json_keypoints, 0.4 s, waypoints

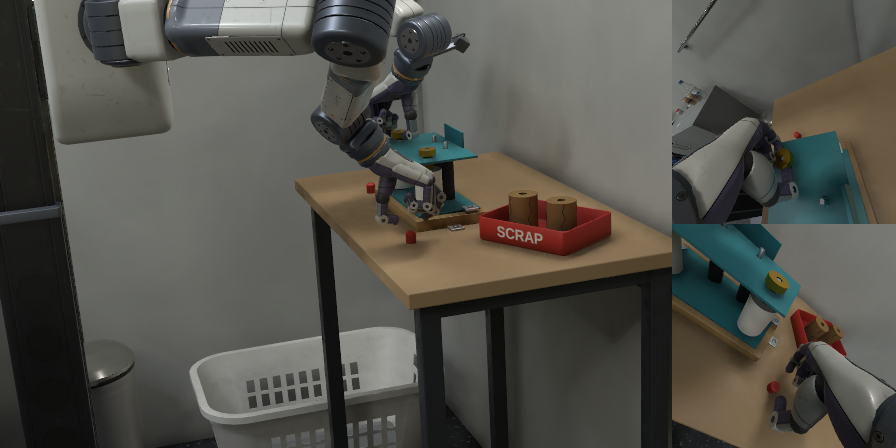R 482 -149 31, 0 0 -100, 100 -2 0, 22, tips 16 21 106, 17 73 108, 7 43 74, -10 40 66, -22 39 59. L 542 102 115, 0 0 -100, 40 -92 0, 14, tips 17 -27 107, 18 -67 108, 6 -43 74, -10 -41 66, -21 -39 60. Base. Camera -4 -1795 540, 21 94 -28, 97 -24 -8
{"right": {"points": [481.9, -149.1, 150.7, 460.9, -148.9, 30.7, 503.2, -149.7, 30.7], "thumb": [16.1, 20.9, 106.0], "index": [17.0, 72.9, 107.5], "middle": [6.6, 43.5, 73.7], "ring": [-10.1, 40.2, 66.2], "little": [-21.7, 39.3, 59.4]}, "left": {"points": [541.8, 102.2, 235.5, 548.6, 86.7, 115.5, 535.2, 117.5, 115.4], "thumb": [17.4, -26.5, 106.9], "index": [17.7, -66.9, 108.2], "middle": [6.3, -43.4, 74.2], "ring": [-9.6, -40.6, 66.0], "little": [-21.3, -38.9, 59.7]}, "base": [0.0, 0.0, 0.000]}

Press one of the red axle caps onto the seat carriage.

{"right": {"points": [482.1, -148.6, 150.8, 461.1, -148.5, 30.8, 503.4, -149.3, 30.8], "thumb": [16.1, 21.0, 106.0], "middle": [6.6, 43.6, 73.5], "ring": [-10.4, 40.2, 65.5], "little": [-21.3, 39.3, 58.8]}, "left": {"points": [542.9, 104.7, 234.3, 542.4, 94.7, 114.3, 542.2, 114.7, 114.3], "thumb": [17.4, -33.2, 103.9], "index": [18.6, -58.3, 104.3], "middle": [6.3, -43.4, 71.2], "ring": [-9.6, -40.6, 63.0], "little": [-20.8, -38.9, 56.6]}, "base": [-0.2, 0.0, 0.000]}
